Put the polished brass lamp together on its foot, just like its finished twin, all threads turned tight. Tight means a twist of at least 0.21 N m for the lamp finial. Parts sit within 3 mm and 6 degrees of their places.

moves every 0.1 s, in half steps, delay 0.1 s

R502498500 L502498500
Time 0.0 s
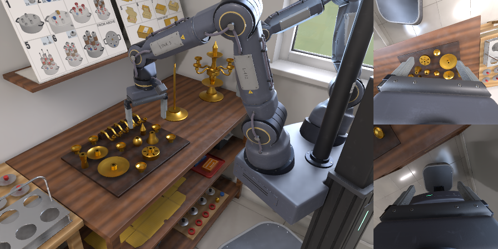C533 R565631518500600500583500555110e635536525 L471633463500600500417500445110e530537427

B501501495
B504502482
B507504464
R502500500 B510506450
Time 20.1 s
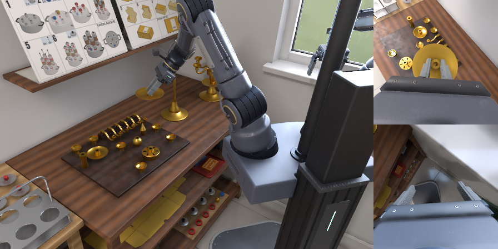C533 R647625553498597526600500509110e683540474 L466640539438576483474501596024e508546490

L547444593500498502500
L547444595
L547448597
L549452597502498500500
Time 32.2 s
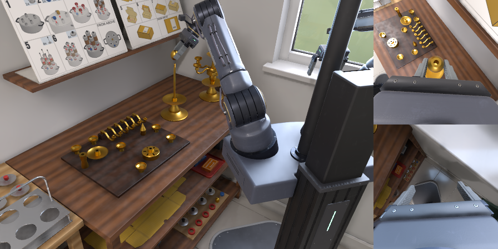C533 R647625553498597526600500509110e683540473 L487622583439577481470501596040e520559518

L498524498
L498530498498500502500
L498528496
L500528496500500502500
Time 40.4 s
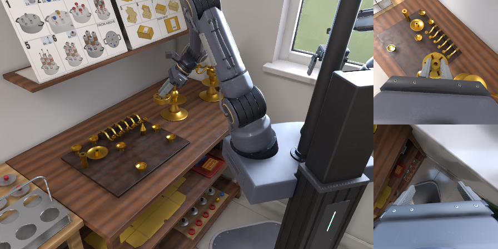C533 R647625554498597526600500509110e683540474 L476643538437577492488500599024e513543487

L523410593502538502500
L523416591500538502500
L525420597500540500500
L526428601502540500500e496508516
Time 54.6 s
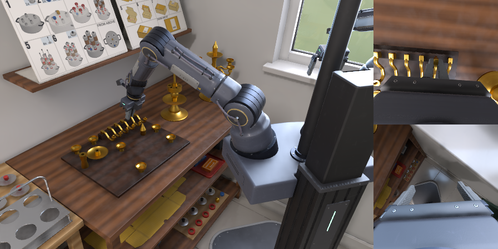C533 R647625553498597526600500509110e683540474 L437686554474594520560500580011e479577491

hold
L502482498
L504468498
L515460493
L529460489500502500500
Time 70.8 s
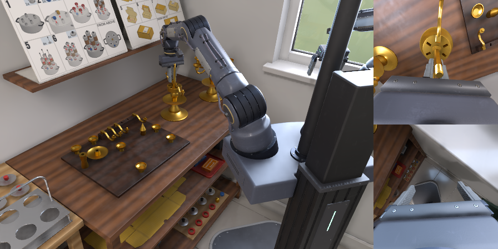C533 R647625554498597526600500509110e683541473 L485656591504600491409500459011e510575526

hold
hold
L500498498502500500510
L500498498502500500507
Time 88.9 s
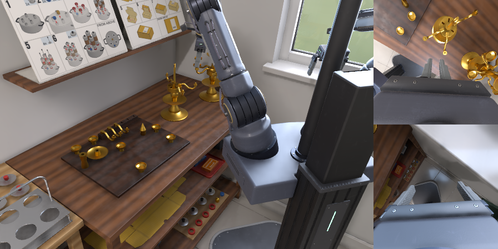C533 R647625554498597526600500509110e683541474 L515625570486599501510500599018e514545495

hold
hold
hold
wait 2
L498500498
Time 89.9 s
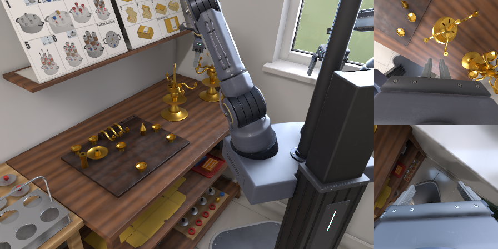C533 R647625554498597526600500509110e683541473 L509628569487599503514499599018e512546494

L410552479504518498500
L395562468504522498500
L388566455506522501500
L381570442506524505500
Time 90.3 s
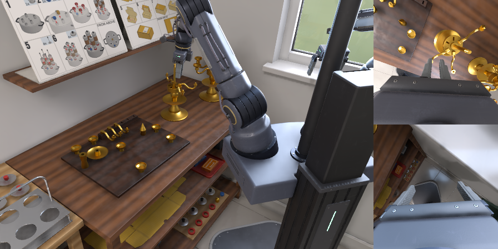C533 R647625554498597526600500509110e683541473 L491639565489599506527497596018e506548491

L380568430505526507500
L385566418505526509500
L396560413505524511500
L406554408503522510500
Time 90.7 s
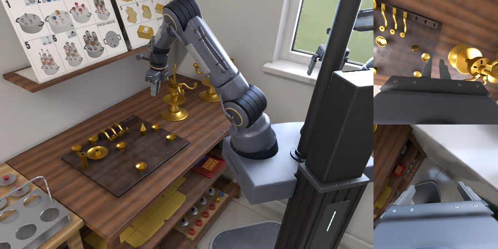C533 R647625553498597526600500509110e683541473 L463656547485598513546495588018e496552481

L419548408503520512500
L436538417501518512500
L452526431499514510500
L467518447499510508500
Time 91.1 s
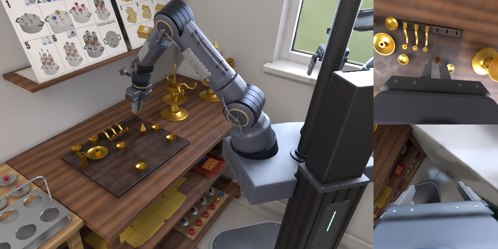C533 R647625553498597526600500509110e683541474 L448665531480597516557498582018e492554475

L479510466
L492504483500502502500
hold
hold
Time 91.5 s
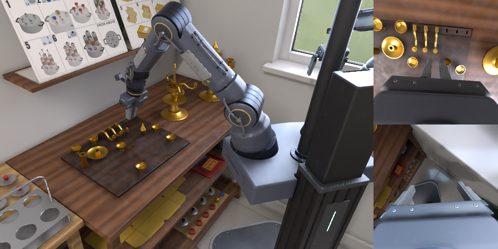C533 R647625553498597526600500509110e683541474 L445667525478596517560500580018e491555471

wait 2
L491494505
L479496514500500500505
L459514528
L444538539
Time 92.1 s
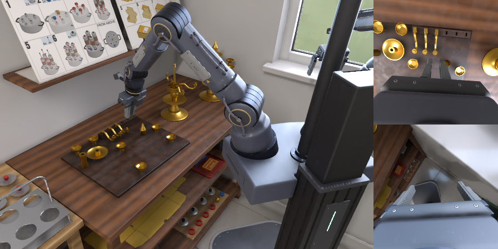C533 R647625553498597526600500509110e683541474 L442666526478596517560500580018e490556472

L437556544
L440562542
L457550530
L476532516
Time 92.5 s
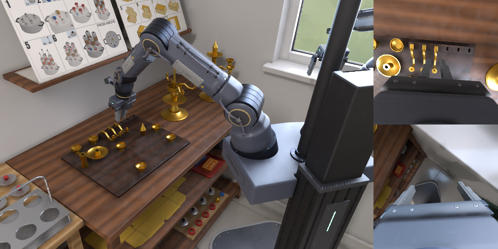C533 R647625553498597526600500509110e683541474 L430677535479596516560500580023e480570480

L491514505
hold
hold
hold
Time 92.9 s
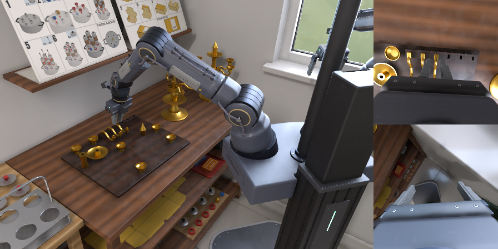C533 R647625553498597526600500509110e683541473 L426682538478596517560500580023e477575482

hold
hold
L502496500
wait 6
L500512500
L498524502
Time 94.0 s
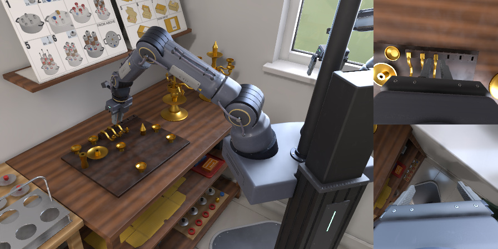C533 R647625553498597526600500509110e683541474 L426683538478596517560500580023e477576482

L496528504
L494524503
hold
L500502498
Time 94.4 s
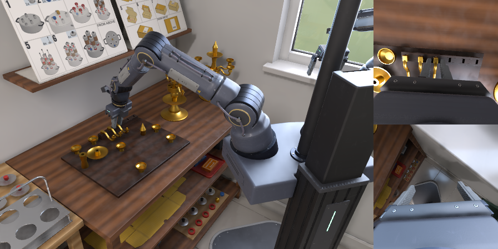C533 R647625554498597526600500509110e683541474 L425688539478596516560500580023e476580484

hold
L502498498500500502477
hold
hold
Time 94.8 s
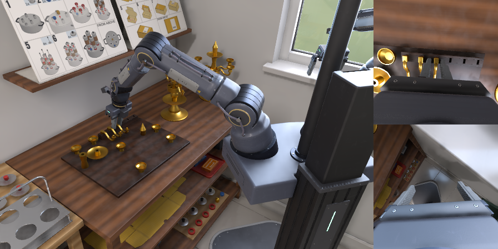C533 R647625553498597526600500509110e683541474 L425688539478596516560501580023e476579484

hold
hold
hold
hold
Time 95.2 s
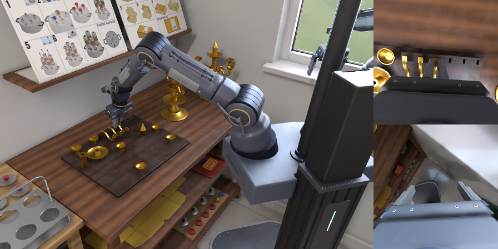C533 R647625554498597526600500509110e683541474 L425688539477596516560501580011e476579484

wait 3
L502482498
L502466498
L504458498500498500500
L506460499500492500500
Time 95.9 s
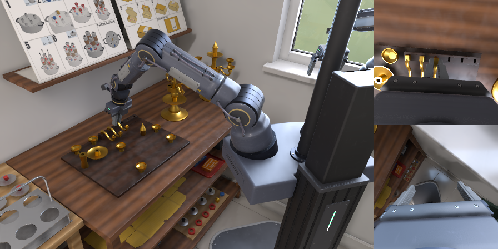C533 R647625553498597526600500509110e683541474 L425684539477596516560501580011e477577483

L518464496500476500500
L531468493500460500500
L545466492500444498500
L553460491500430498500
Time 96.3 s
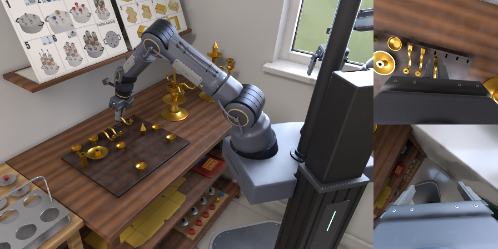C533 R647625554498597526600500509110e683541474 L431676538474596510536500593011e484567487

L555458491500424500500
L555458493500422500500
L551460497500424500500
L552462501500422498500
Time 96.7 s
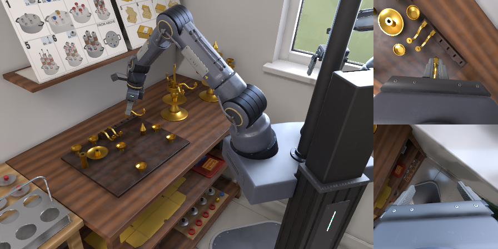C533 R647625554498597526600500509110e683541474 L442668537473596495480500598011e495559494

L548464505500422498500
L547464509500422500500
L545466512500424500500
L542468518500424498500
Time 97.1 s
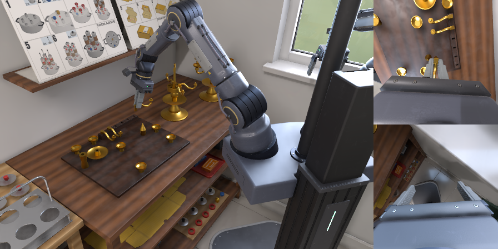C533 R647625553498597526600500509110e683541473 L452660539480596481430499571011e501556499

L540472522500424498500
L539472528500424500500
L539474534500424500500
L538476538502424500500
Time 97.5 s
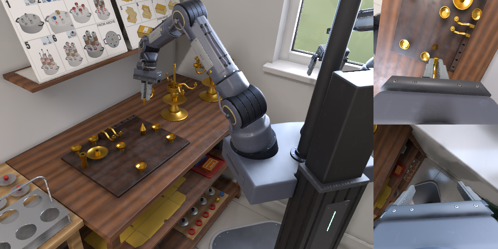C533 R647625554498597526600500509110e683541473 L460655544492596474404500529011e504557504

L536478542502424500500
L536480546502424500500
L535480552502424500500
L535482556502424500500
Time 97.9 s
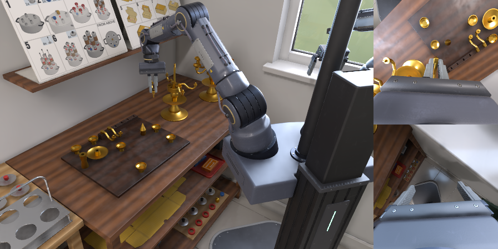C533 R647625553498597526600500509110e683541473 L468651554506597475404499473011e506561510

L533488557502424500500
L530492561502424500500
L530494565502424500500
L532498567502424500500
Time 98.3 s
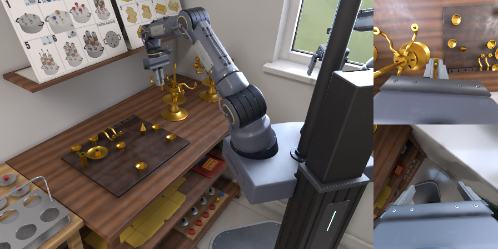C533 R647625553498597526600500509110e683541473 L474648567518597483433500425011e507565516

L529506569502426502500
L524510567502432502500
L519508552502448502500
L511506533500466500500
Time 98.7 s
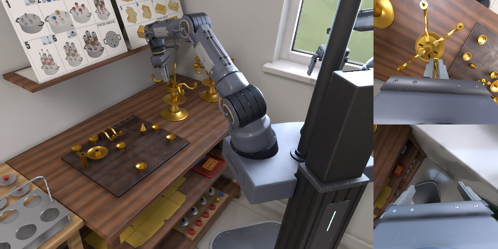C533 R647625554498597526600500509110e683541473 L480650582523597495479500402011e509571522

L505502515500484500500
hold
hold
hold
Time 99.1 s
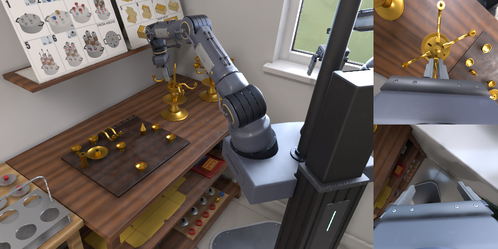C533 R647625554498597526600500509110e683541473 L481651585524597497490500401011e510573524

hold
hold
hold
L500500498
hold
L500498498
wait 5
L500504496502498500500
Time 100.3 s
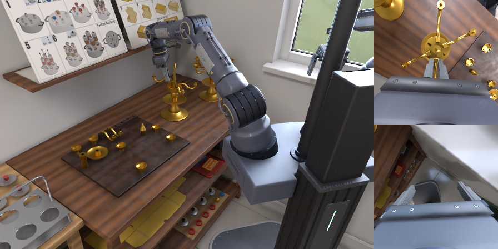C533 R647625554498597526600500509110e683541473 L481651585524597497490500401011e510573524

L500512496
L502514498
L502512498
L500506498
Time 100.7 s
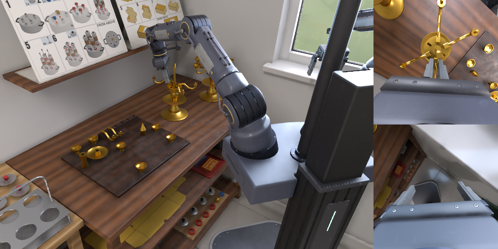C533 R647625554498597526600500509110e683541473 L481654585524597498491500400011e509573524

L500502498
hold
hold
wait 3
L500502498
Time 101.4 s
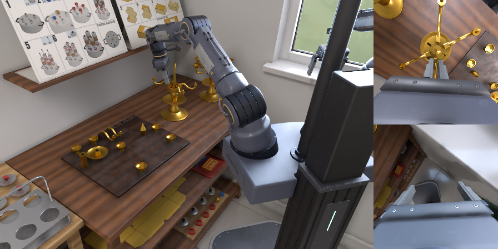C533 R647625554498597526600500509110e683541473 L481654585524597498491500400011e509573524

L500508498
L500512498
L500510498
L500506498
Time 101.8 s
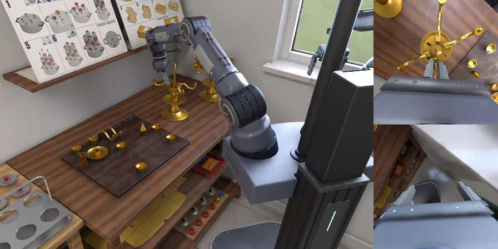C533 R647625554498597526600500509110e683541473 L481657585524597498491500400011e509574525

hold
hold
L502500498500500502510
L502500498500500502507
hold
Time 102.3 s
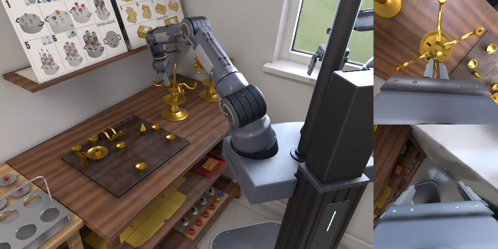C533 R647625553498597526600500509110e683541473 L481657585523597498491500400011e509574525

L500500498
L500498498
hold
hold
hold
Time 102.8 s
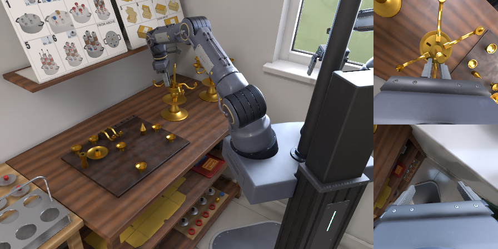C533 R647625554498597526600500509110e683541473 L481657585523597498491500400018e509574525

L498484500500502498500
L492470497
L485466488500504502500
L476468476501506508505
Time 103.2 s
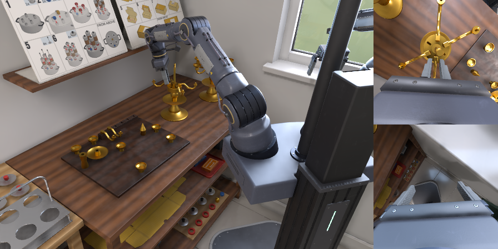C533 R647625554498597526600500509110e683541473 L480653585524597498489500401018e509574524

L463486450503512514500
L451506427504518520500e507450467
L442524412504520524500
L441534406506520525500
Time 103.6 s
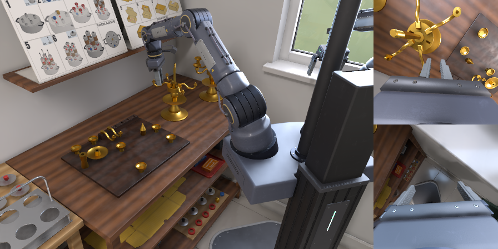C533 R647625553498597526600500509110e683541473 L469653570509600498477500403023e510563517

L443540406508522525500
L443542408508522525500
L443546408508520525500
L442546414510520523500
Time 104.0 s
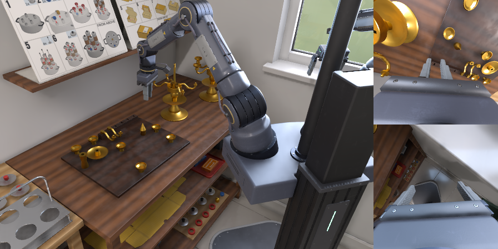C533 R647625553498597526600500509110e683541473 L457663551491600504462500407023e507556507

L438546416512520523500
L431546421512520523500
L422546430512520523500
L415546443512520521500
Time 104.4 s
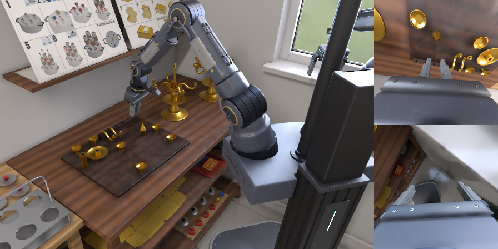C533 R647625553498597526600500509110e683541474 L442673534477596515448501414023e498557497

L409542461512516519500
L411534481511512515500
L434522496507508509500
L458512502504504504500
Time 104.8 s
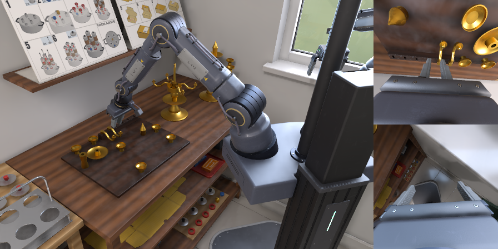C533 R647625553498597526600500509110e683540474 L425681529469592524441500419023e487565490

L482502504
hold
hold
hold
hold
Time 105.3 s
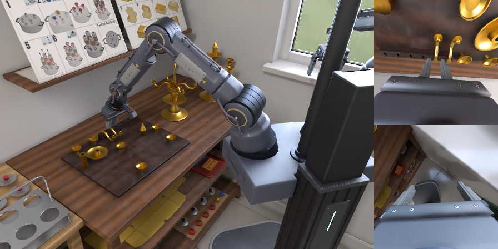C533 R647625553498597526600500509110e683540474 L421682530468591525440500420023e484569489

hold
L502496500
hold
L502498500
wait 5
L498510500
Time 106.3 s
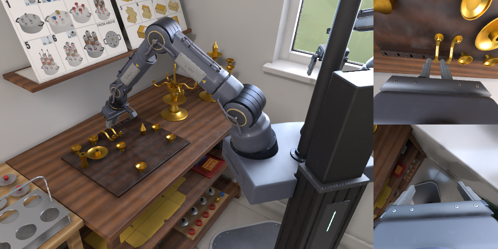C533 R647625553498597526600500509110e683540474 L421682530468591525440500420023e484569489

L494522503500500502500
L491526505
L491520505
L496512502
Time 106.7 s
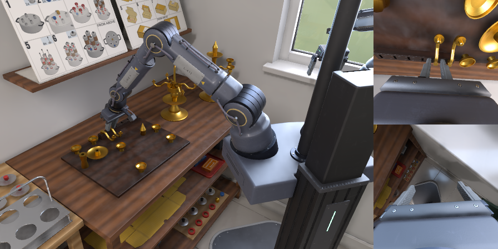C533 R647625554498597526600500509110e683540474 L419687531467591524440500420023e482573491

hold
hold
L504498498500500500477
hold
hold
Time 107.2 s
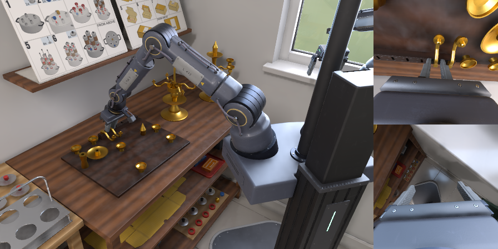C533 R647625553498597526600500509110e683540474 L419688531467591524440500420023e481574491

hold
hold
hold
hold
